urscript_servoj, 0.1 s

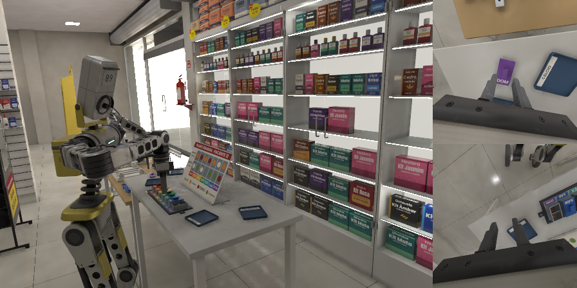R joints 94 54 -87 119 -84 95 50, 380 -201 181, 0 0 -100, -25 97 0, 32. L joints 57 125 -92 114 -83 56 -94, 147 554 64, 0 0 -100, 98 18 0, 32. Torso joints 474. Base. Camera 624 -1321 589, -2 98 -20, 100 1 -5
servoj([1.6492, 0.9451, -1.5157, 2.0708, -1.4733, 1.6551, 0.8763]) # right
rq_move(181) # right
servoj([0.9885, 2.1886, -1.6039, 1.9885, -1.4543, 0.9704, -1.6342]) # left
rq_move(181) # left
set_torso([0.474])
set_base([0.000, 0.000, 0.0000])

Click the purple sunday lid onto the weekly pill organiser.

servoj([0.9765, 2.1381, -1.6663, 1.9673, -1.4895, 0.8989, -1.6078]) # left
set_base([0.000, 0.000, 0.0001])
